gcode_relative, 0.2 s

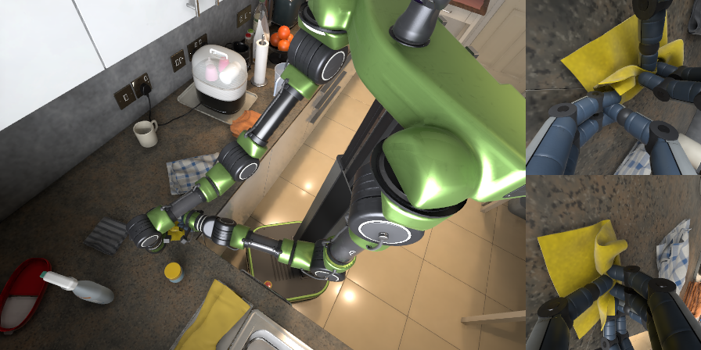R 583 -24 942, -9 -66 -74, -10 -73 67, 0, tips 0 -9 144, 12 2 146, -12 1 146. L 529 -39 925, 50 -35 -79, 65 -45 61, 0, tips 0 -3 141, 12 0 143, -12 0 144. Base. Camera 370 386 1903, -16 -52 -84, -98 17 9

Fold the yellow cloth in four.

T1 G91 G1 X0.0 Y0.0 Z0.0 A0.5 B0.0 C0.0 S0.0
T1 M100 (thumb) 0.0 -1.6 1.3
T1 M100 (index) 0.0 2.0 1.1
T1 M100 (middle) 0.0 2.5 0.9
